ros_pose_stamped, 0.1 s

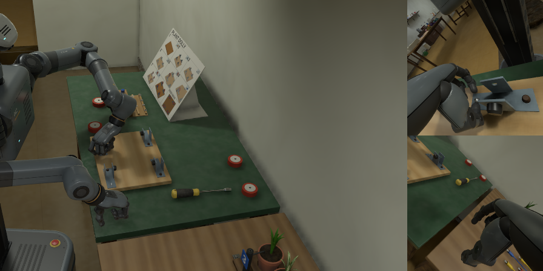R 491 -371 943, 1 0 -100, 87 49 0, 37, tips 17 9 123, 27 83 125, 6 44 75, -13 40 66. L 386 93 826, 1 0 -100, 67 74 0, 10, tips 17 -28 108, 26 -64 109, 6 -43 73, -13 -40 65. Base. Camera 644 -1416 2022, 7 81 -58, 100 -2 9
right_pose: {position: {x: 0.4913, y: -0.3712, z: 0.9431}, orientation: {x: 0.503, y: 0.864, z: 0.000, w: 0.003}}
right_gripper: {position: 0.0374}
right_thumb: {thumb_x: 0.0171, thumb_y: 0.0095, thumb_z: 0.1234}
right_index: {index_x: 0.0268, index_y: 0.0830, index_z: 0.1251}
right_middle: {middle_x: 0.0056, middle_y: 0.0437, middle_z: 0.0747}
right_ring: {ring_x: -0.0131, ring_y: 0.0401, ring_z: 0.0663}
left_pose: {position: {x: 0.3863, y: 0.0932, z: 0.8262}, orientation: {x: 0.361, y: 0.933, z: 0.001, w: 0.004}}
left_gripper: {position: 0.0096}
left_thumb: {thumb_x: 0.0170, thumb_y: -0.0278, thumb_z: 0.1078}
left_index: {index_x: 0.0255, index_y: -0.0643, index_z: 0.1090}
left_middle: {middle_x: 0.0056, middle_y: -0.0434, middle_z: 0.0732}
left_ring: {ring_x: -0.0132, ring_y: -0.0404, ring_z: 0.0651}
base: {forward: 0.0000, left: 0.0000, turn_left: 0.000}

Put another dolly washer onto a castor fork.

right_pose: {position: {x: 0.4913, y: -0.3713, z: 0.9431}, orientation: {x: 0.503, y: 0.864, z: 0.000, w: 0.003}}
right_gripper: {position: 0.0377}
right_thumb: {thumb_x: 0.0170, thumb_y: 0.0096, thumb_z: 0.1234}
right_index: {index_x: 0.0265, index_y: 0.0828, index_z: 0.1250}
right_middle: {middle_x: 0.0056, middle_y: 0.0437, middle_z: 0.0748}
right_ring: {ring_x: -0.0133, ring_y: 0.0405, ring_z: 0.0660}
left_pose: {position: {x: 0.3864, y: 0.0931, z: 0.8341}, orientation: {x: 0.361, y: 0.933, z: 0.001, w: 0.004}}
left_gripper: {position: 0.0094}
left_thumb: {thumb_x: 0.0169, thumb_y: -0.0275, thumb_z: 0.1078}
left_index: {index_x: 0.0257, index_y: -0.0645, index_z: 0.1089}
left_middle: {middle_x: 0.0056, middle_y: -0.0437, middle_z: 0.0745}
left_ring: {ring_x: -0.0133, ring_y: -0.0402, ring_z: 0.0662}
